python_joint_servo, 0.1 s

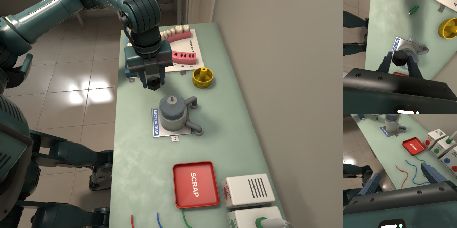R joints -11 43 42 144 -83 90 -39, 315 -258 161, 49 63 -60, 87 -41 28, 110. L joints 100 39 -84 98 -81 101 157, 462 166 178, 1 1 -100, 99 12 1, 41. Torso joints 363. Base. Camera 490 -208 609, 3 51 -86, 100 -9 -2
right.servo_j([-0.193, 0.758, 0.738, 2.506, -1.451, 1.571, -0.675])
right.gripper.move(0.110)
left.servo_j([1.749, 0.686, -1.465, 1.718, -1.410, 1.769, 2.741])
left.gripper.move(0.041)
torso.move(0.363)
base.move(0.000, 0.000, 0.000)

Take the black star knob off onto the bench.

left.servo_j([1.721, 0.814, -1.450, 1.880, -1.405, 1.763, 2.599])
left.gripper.move(0.031)
